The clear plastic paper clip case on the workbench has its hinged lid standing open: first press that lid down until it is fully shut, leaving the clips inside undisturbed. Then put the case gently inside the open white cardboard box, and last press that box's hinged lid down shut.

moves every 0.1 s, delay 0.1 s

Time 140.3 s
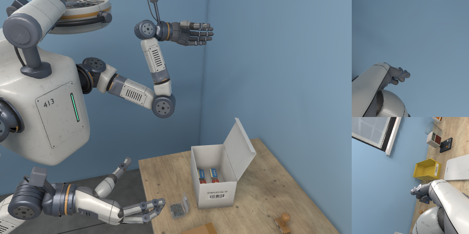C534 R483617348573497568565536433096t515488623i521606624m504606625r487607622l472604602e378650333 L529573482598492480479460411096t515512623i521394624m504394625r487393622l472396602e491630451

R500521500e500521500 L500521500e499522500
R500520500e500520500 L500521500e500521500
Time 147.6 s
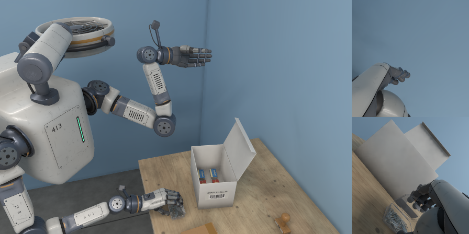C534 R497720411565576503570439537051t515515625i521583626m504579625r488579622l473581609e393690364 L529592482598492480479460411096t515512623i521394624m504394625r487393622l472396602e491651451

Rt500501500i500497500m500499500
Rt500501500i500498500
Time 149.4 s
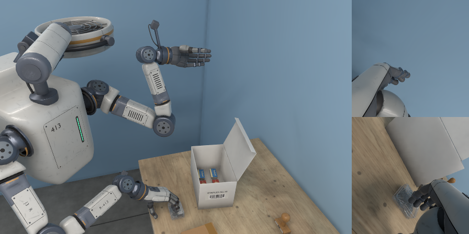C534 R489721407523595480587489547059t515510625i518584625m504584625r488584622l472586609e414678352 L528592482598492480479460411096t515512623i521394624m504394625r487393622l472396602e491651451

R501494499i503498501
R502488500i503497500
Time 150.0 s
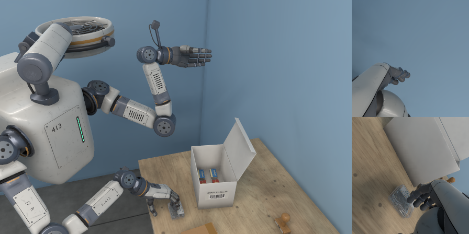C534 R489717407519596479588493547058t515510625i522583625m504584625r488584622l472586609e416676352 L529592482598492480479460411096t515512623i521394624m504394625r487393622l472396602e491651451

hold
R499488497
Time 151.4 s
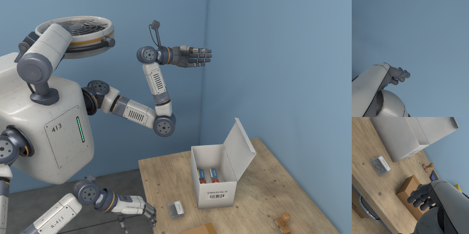C534 R470695374519596479588493547058t515510625i521584625m504584625r488584622l472586609e393661325 L529592482598492480479460411096t515512623i521394624m504394625r487393622l472396602e491651451

hold
hold
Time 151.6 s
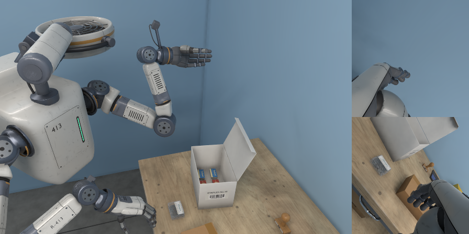C534 R470695374519596479588493547058t515510625i521584625m504584625r488584622l472586609e393661325 L529592482598492480479460411096t515512623i521394624m504394625r487393622l472396602e491651451

L500499499501500500500
R500500500 L501496495505501499500
L503491489511503499500
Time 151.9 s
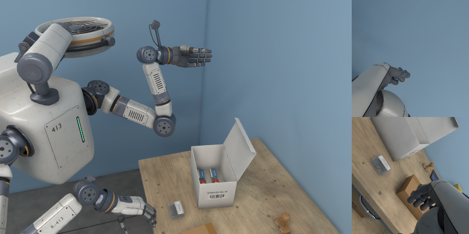C534 R470695374519596479588493547058t515510625i521584625m504584625r488584622l472586609e393661325 L529592482598492480479460411096t515512623i521394624m504394625r487393622l472396602e491651451

L504486481518505498500e500502509
L505482472525507498500e501503513
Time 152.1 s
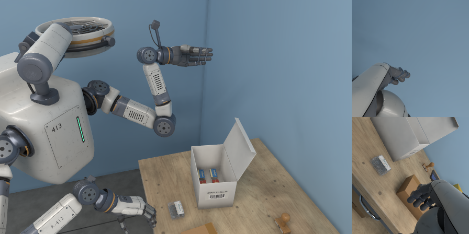C534 R470695374519596479588493547058t515510625i521584625m504584625r488584622l472586609e393661325 L529591479597493478477468408096t515512623i521394624m504394625r487393622l472396602e491651452

L506482462532510498500e501503515
L506485451538511497500e499504517
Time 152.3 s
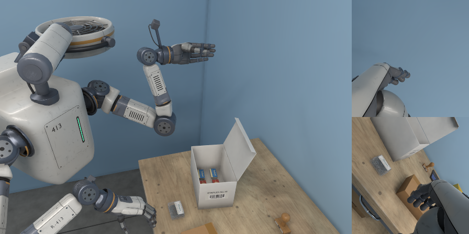C534 R470695374519596479588493547058t515510625i521584625m504584625r488584622l472586609e393661325 L531586471595498470470491405096t515512623i521394624m504394625r487393622l472396602e491652457

L507492441543513497500e498506519
L507502433547515498500e497505521
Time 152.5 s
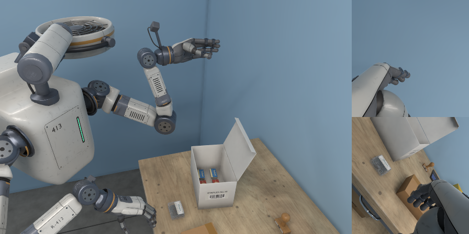C534 R470695374518596479588493547058t515510625i521584625m504584625r488584622l472586609e393661325 L531584463593504464464513408096t515512623i521394624m504394625r487393622l472396602e491653459

L506516426551517499500e497505524
L503532422552518499500e496504526
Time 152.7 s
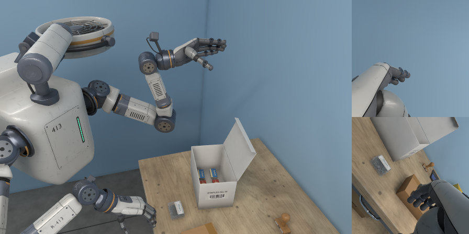C534 R470695374519596479588493547058t515510625i521584625m504584625r488584622l472586609e393661325 L533584448589517458455544422096t515512623i521394624m504394625r487393622l472396602e491654463

L500549424553520500500e495504526
L497566429553522502500e493503527
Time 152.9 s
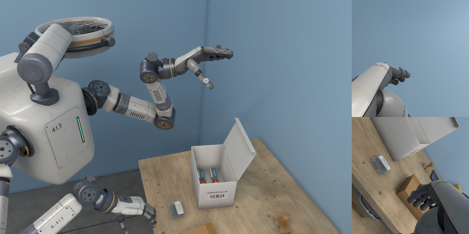C534 R470695374518596479588493547058t515510625i521584625m504584625r488584622l472586609e393661325 L534591431584533457447570451096t515512623i521394624m504394625r487393622l472396602e490654468

L492580439551524504500e493502528
L486592451548525506500e492501528
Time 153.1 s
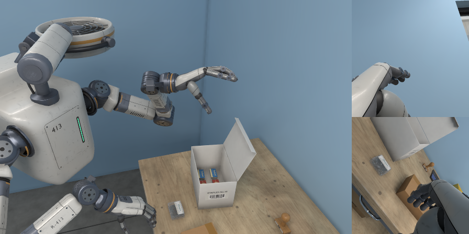C534 R470695374519596479588493547058t515510625i521584625m504584625r488584622l472586609e393661325 L533606416577551462442581491096t515512623i521394624m504394625r487393622l472396602e489655474

L480600464545525507500e491500527
L476600479540525509500e491498526
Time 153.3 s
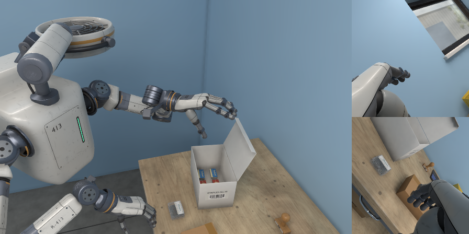C534 R470695374518596479588493547058t515510625i521584625m504584625r488584622l472586609e393661325 L530626405568567471440574531096t515512623i521394624m504394625r487393622l472396602e487655480

L471597493536524511500e491497524
L468589504531522512500e492496522
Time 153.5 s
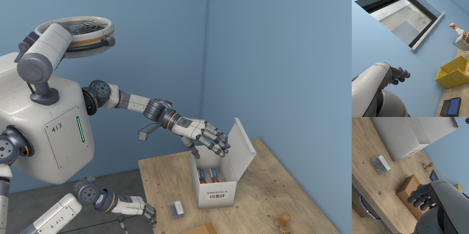C534 R470695374519596479588493547058t515510625i521584625m504584625r488584622l472586609e393661325 L525648401559579482445556562096t515512623i521394624m504394625r487393622l472396602e485655485

L467579511525520512500e492495520
L469567515520517512500e493495517
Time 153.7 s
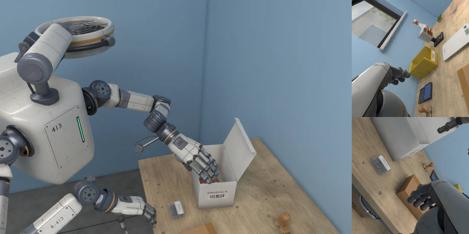C534 R470695374519596479588493547058t515510625i521584625m504584625r488584622l472586609e393661325 L517668402550587493453533582096t515512623i521394624m504394625r487393622l472396602e483654490

L472553517516513511500e494496513
L476541516513510509500e495497510
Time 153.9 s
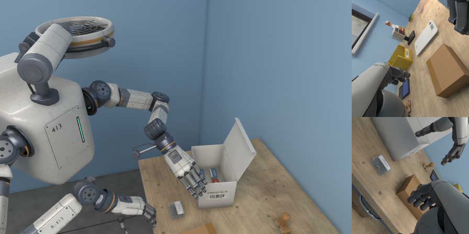C534 R470695374519596479588493547058t515510625i521584625m504584625r488584622l472586609e393661325 L510683405541591501462516591096t515512623i521394624m504394625r487393622l472396602e482653494

L483529513509507507500e497497507
L490517508505504504500
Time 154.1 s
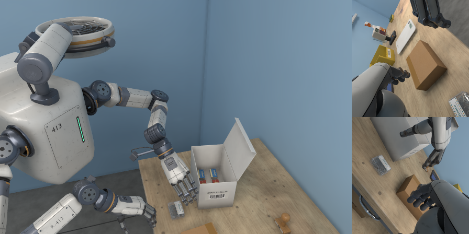C534 R470695374519596479588493547058t515510625i521584625m504584625r488584622l472586609e393661325 L504693409535593508469504595096t515512623i521394624m504394625r487393622l472396602e481653496

L496506503502502502500
hold
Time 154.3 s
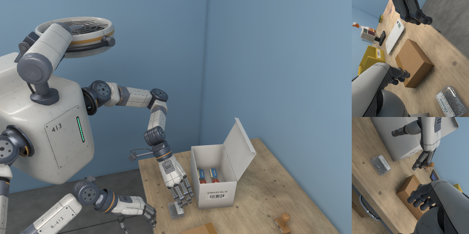C534 R470695374518596479588493547058t515510625i521584625m504584625r488584622l472586609e393661325 L502697411533594511472499596096t515512623i521394624m504394625r487393622l472396602e480652497

hold
hold
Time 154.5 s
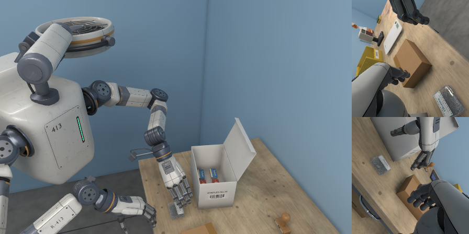C534 R470695374519596479588493547058t515510625i521584625m504584625r488584622l472586609e393661325 L502697411532594511473498596096t515512623i521394624m504394625r487393622l472396602e480652497

L500500500
L500506501t500498500i500501500m500501500r500505500l500503502
L500520502t500487503i500506502m500504500
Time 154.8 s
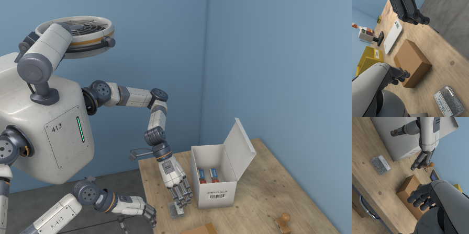C534 R470695374519596479588493547058t515510625i521584625m504584625r488584622l472586609e393661325 L502698411532594511473498596096t515512623i521394624m504394625r487393622l472396602e480652497

L500533502t500496501i500505501m500503500r500503500
L499539502i500502501m500503500
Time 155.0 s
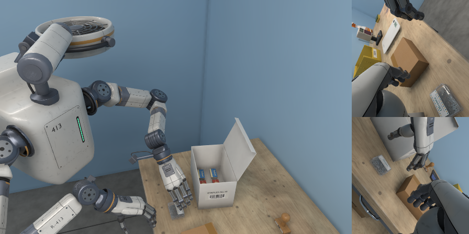C534 R470695374519596479588493547058t515510625i521584625m504584625r488584622l472586609e393661325 L502703412532594511473498596093t515505625i521397625m504396625r488398622l472398604e479653497

L499539503t500504499
L499532502
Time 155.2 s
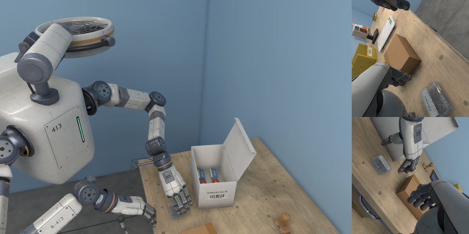C534 R470695374519596479588493547058t515510625i521584625m504584625r488584622l472586609e393661325 L502712412532594511473498596092t515506624i521401626m504397625r488398622l472399604e477656497

L500525501
L500522500
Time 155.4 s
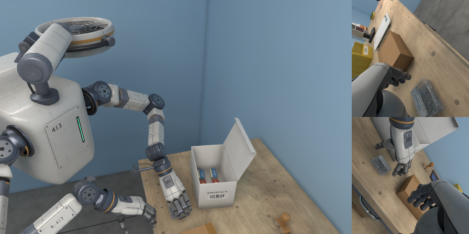C534 R470695374519596479588493547058t515510625i521584625m504584625r488584622l472586609e393661325 L502718413532594511473498596094t515508624i521399626m504398625r488398622l472399604e476659497

L500517500
hold
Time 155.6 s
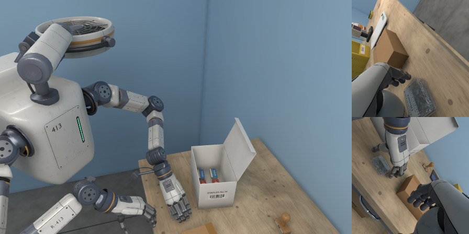C534 R470695374519596479588493547058t515510625i521584625m504584625r488584622l472586609e393661325 L502723413532594511473498596094t515508624i521399626m504398625r488398622l472399604e475661496

L500501500
hold
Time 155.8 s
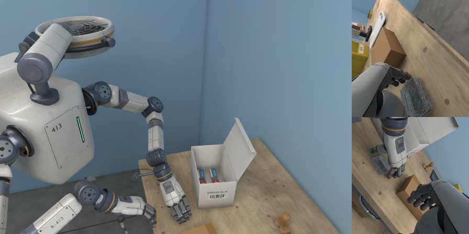C534 R470695374519596479588493547058t515510625i521584625m504584625r488584622l472586609e393661325 L502724413532594511473498596094t515508624i521399626m504398625r488398622l472399604e474662496

L500500500
Lt500489500i500506499m500510500r500509500l500507503
Lt500487500i500509499m500512500r500512500l501509504
Lt500488500i500509499m500512500r500512500l501508503
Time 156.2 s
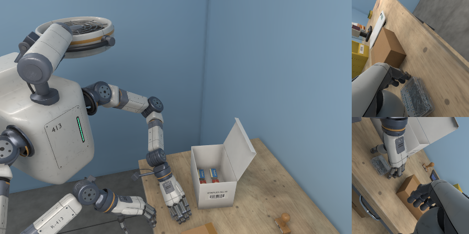C534 R470695374519596479588493547058t515510625i521584625m504584625r488584622l472586609e393661325 L502724413532594511473498596090t515505624i521401626m504400625r488400622l472400605e474662496

Li500511500m500511500r500511500l500510503
Lt500494500i500506500m500505500r500505500
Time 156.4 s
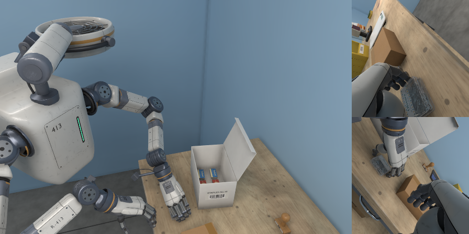C534 R470695374519596479588493547058t515510625i521584625m504584625r488584622l472586609e393661325 L502724413532594511473498596072t515496624i521408625m504409625r488409622l473407608e474662496

Lt500495500i500505500m500505500r500505500l500505501
Lt500496500i501500500m500501500r500504500l500504500
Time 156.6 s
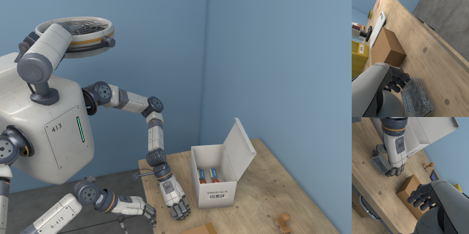C534 R470695374519596479588493547058t515510625i521584625m504584625r488584622l472586609e393661325 L502724413532594511473498596064t515494624i521414625m504414625r488415622l472414609e474662496

Lt500491500i500503500m500502500
Lt500485499i500506500m500503499
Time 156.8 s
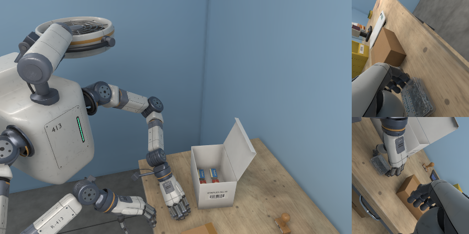C534 R470695374519596479588493547058t515510625i521584625m504584625r488584622l472586609e393661325 L502724413532594511473498596064t516493624i521414625m504414625r488417622l472416609e474662496

Lt500484499i499507500m500504499
L500495500t500484499i500509500m500506499l500501500
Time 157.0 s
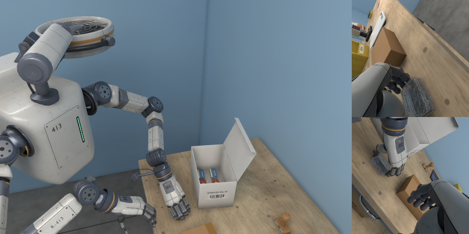C534 R470695374519596479588493547058t515510625i521584625m504584625r488584622l472586609e393661325 L502724413532594511473498596062t516492624i521414625m504414625r487417622l472417609e474662496

L500483500m500507499
L500468500i500509500
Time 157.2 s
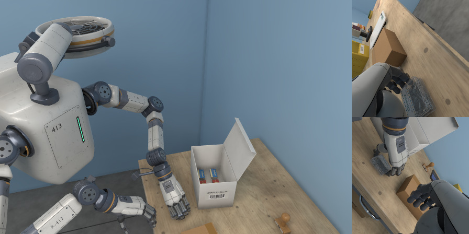C534 R470695374519596479588493547058t515510625i521584625m504584625r488584622l472586609e393661325 L502722413532594511473498596062t516491624i521414625m504414625r487417622l472418609e474662496

L500456501
L503451503500501500500
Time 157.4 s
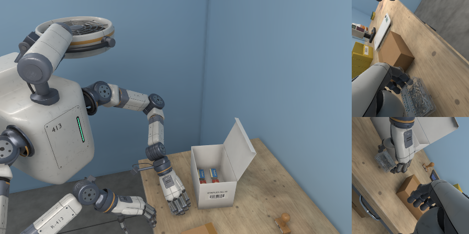C534 R470695374519596479588493547058t515510625i521584625m504584625r488584622l472586609e393661325 L501714413532594511473498596062t516492624i521414625m504414625r487417622l472418609e476659497

L509450506500502500500
L514451510500503500500
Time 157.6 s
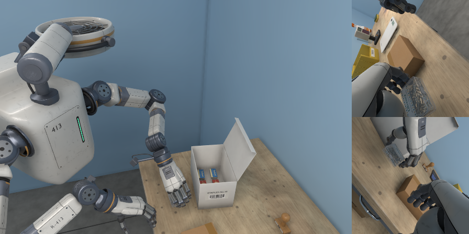C534 R470695374519596479588493547058t515510625i521584625m504584625r488584622l472586609e393661325 L502703414532594510474499597062t516492624i521414625m504414625r487417622l472418609e477654499

L519452513500504500500
L524458516500505500500
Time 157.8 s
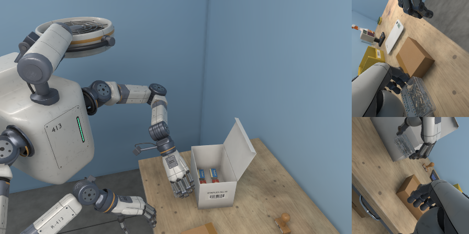C534 R470695374519596479588493547058t515510625i521584625m504584625r488584622l472586609e393661325 L506692416533594509476499597062t516492624i521414625m504414625r487417622l472418609e479648501

L530466521500507500500
L535475525500508500500
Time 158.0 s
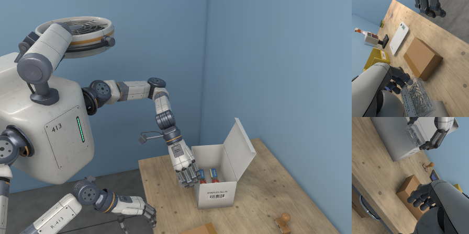C534 R470695374519596479588493547058t515510625i521584625m504584625r488584622l472586609e393661325 L511684420533594508481499598062t516492624i521414625m504414625r487417622l472418609e479642504

L539486529500509500500
L541496531500510500500
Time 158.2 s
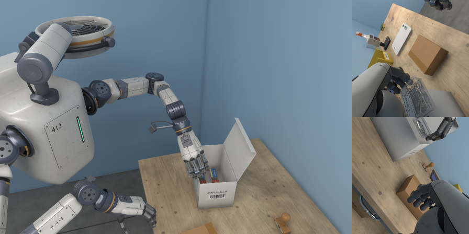C534 R470695374519596479588493547058t515510625i521584625m504584625r488584622l472586609e393661325 L519679425533594505487499599062t516492624i521414625m504414625r487417622l472418609e477637508

L542503532501510500500
L538506529501509500500
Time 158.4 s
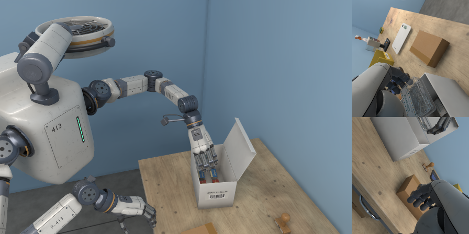C534 R470695374519596479588493547058t515510625i521584625m504584625r488584622l472586609e393661325 L528679432533594503495499600062t516492624i521414625m504414625r487417622l472418609e476635509

L531506524501508499500
L521505516500506499500
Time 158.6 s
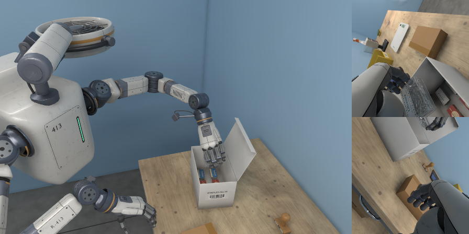C534 R470695374519596479588493547058t515510625i521584625m504584625r488584622l472586609e393661325 L537680439533594500503499600062t516492624i521414625m504414625r487417622l472418609e477637508

L510503508
hold
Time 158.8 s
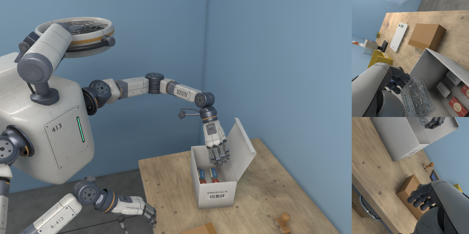C534 R470695374519596479588493547058t515510625i521584625m504584625r488584622l472586609e393661325 L540680441534594499505499600062t516492624i521414625m504414625r487417622l472418609e478637507

L500500500501500500500
hold
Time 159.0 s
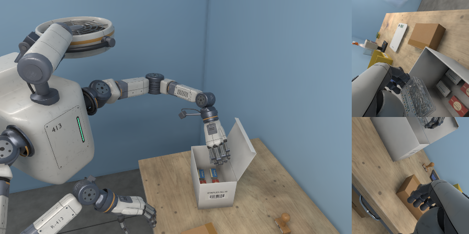C534 R470695374519596479588493547058t515510625i521584625m504584625r488584622l472586609e393661325 L540681441534594499506499600062t516492624i521414625m504414625r487417622l472418609e478637507

hold
L497513500
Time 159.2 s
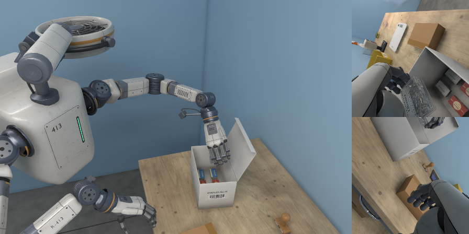C534 R470695374519596479588493547058t515510625i521584625m504584625r488584622l472586609e393661325 L540681441533594500506499600062t516492624i521414625m504414625r487417622l472418609e478637507

L495527500
L496537501
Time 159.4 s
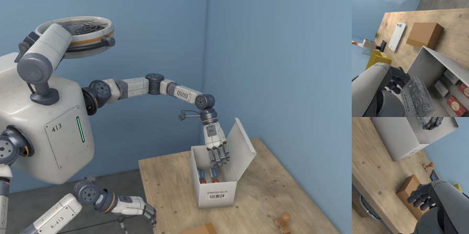C534 R470695374519596479588493547058t515510625i521584625m504584625r488584622l472586609e393661325 L539686441533594500506498600062t516492624i521414625m504414625r487417622l472418609e477638507

L498540501e500507498
L499542501
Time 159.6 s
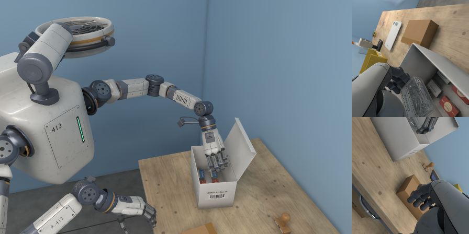C534 R470695374519596479588493547058t515510625i521584625m504584625r488584622l472586609e393661325 L539693441533594500506499600062t516492624i521414625m504414625r487417622l472418609e477640507

L500540500
L500539500
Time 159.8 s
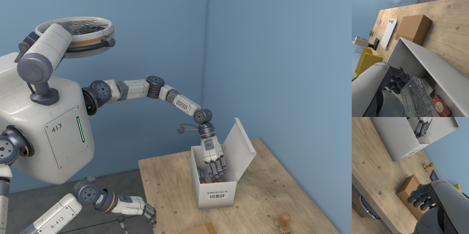C534 R470695374519596479588493547058t515510625i521584625m504584625r488584622l472586609e393661325 L539702441533594499505499600062t516492624i521414625m504414625r487417622l472418609e477641506

L500536501
L499528501
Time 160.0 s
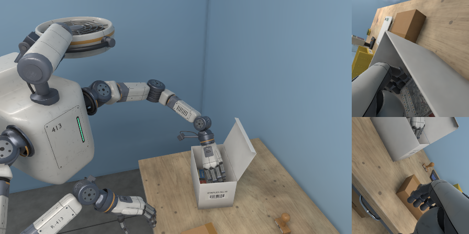C534 R470695374519596479588493547058t515510625i521584625m504584625r488584622l472586609e393661325 L539710441533594499505499600062t516492624i521414625m504414625r487417622l472418609e477645505

L499519501
L500511500t499485499i499508500m500506500r501502500
